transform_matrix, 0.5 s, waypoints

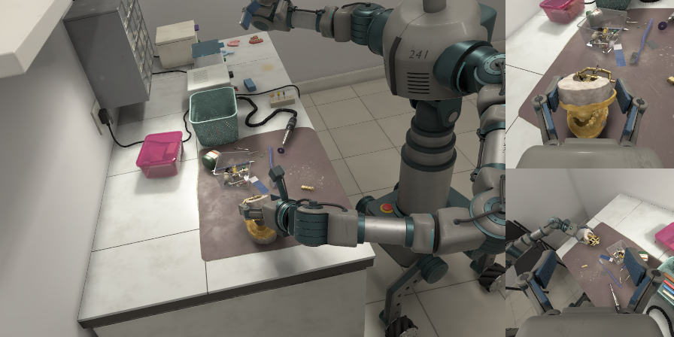R 450 -148 387, 66 60 -45, 54 -79 -28, 96. L 622 92 67, 15 -90 -40, -98 -7 -20, 75. Base. Camera 845 772 748, -25 -74 -63, -89 42 -15
right matrix: 0.526 0.541 0.656 0.450 0.064 -0.795 0.604 -0.148 0.848 -0.276 -0.453 0.387; gripper: 0.096
left matrix: -0.147 -0.978 0.148 0.622 -0.421 -0.074 -0.904 0.092 0.895 -0.195 -0.401 0.067; gripper: 0.075
base: 0.000 0.000 0.000

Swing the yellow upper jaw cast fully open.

right matrix: 0.526 0.541 0.656 0.450 0.064 -0.795 0.604 -0.148 0.848 -0.275 -0.452 0.387
left matrix: -0.217 -0.959 0.182 0.619 -0.698 0.022 -0.715 0.080 0.682 -0.282 -0.675 0.078; gripper: 0.060
